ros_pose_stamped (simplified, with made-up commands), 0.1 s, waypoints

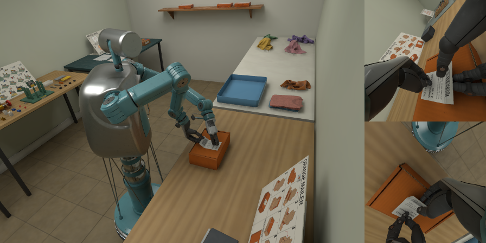R 431 -59 862, 83 -38 -42, -29 35 -89, 16, tips 15 31 125, 21 63 125, 4 61 125. L 500 -99 848, 15 -17 -97, -8 98 -18, 0, tips 13 -52 119, 20 -43 122, 4 -51 125. Base. Camera 310 -1104 1686, 2 83 -55, 99 -9 -9
right_pose: {position: {x: 0.4311, y: -0.0592, z: 0.8616}, orientation: {x: -0.383, y: 0.751, z: -0.421, w: 0.336}}
right_gripper: {position: 0.0157}
right_thumb: {thumb_x: 0.0153, thumb_y: 0.0313, thumb_z: 0.1247}
right_index: {index_x: 0.0213, index_y: 0.0627, index_z: 0.1254}
right_middle: {middle_x: 0.0040, middle_y: 0.0613, middle_z: 0.1251}
left_pose: {position: {x: 0.4997, y: -0.0989, z: 0.8479}, orientation: {x: -0.048, y: 0.992, z: -0.088, w: 0.073}}
left_gripper: {position: 0.0000}
left_thumb: {thumb_x: 0.0132, thumb_y: -0.0523, thumb_z: 0.1191}
left_index: {index_x: 0.0205, index_y: -0.0433, index_z: 0.1223}
left_middle: {middle_x: 0.0037, middle_y: -0.0511, middle_z: 0.1251}
base: {forward: 0.0000, left: 0.0000, turn_left: 0.000}

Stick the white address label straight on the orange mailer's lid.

right_pose: {position: {x: 0.3822, y: -0.0448, z: 0.8716}, orientation: {x: -0.386, y: 0.749, z: -0.424, w: 0.332}}
right_gripper: {position: 0.0276}
right_thumb: {thumb_x: 0.0149, thumb_y: 0.0309, thumb_z: 0.1242}
right_index: {index_x: 0.0216, index_y: 0.0626, index_z: 0.1257}
right_middle: {middle_x: 0.0029, middle_y: 0.0886, middle_z: 0.1282}
left_pose: {position: {x: 0.5012, y: -0.0969, z: 0.8427}, orientation: {x: -0.043, y: 0.993, z: -0.085, w: 0.073}}
left_thumb: {thumb_x: 0.0132, thumb_y: -0.0461, thumb_z: 0.1198}
left_index: {index_x: 0.0238, index_y: -0.0469, index_z: 0.1245}
left_middle: {middle_x: 0.0034, middle_y: -0.0490, middle_z: 0.1248}
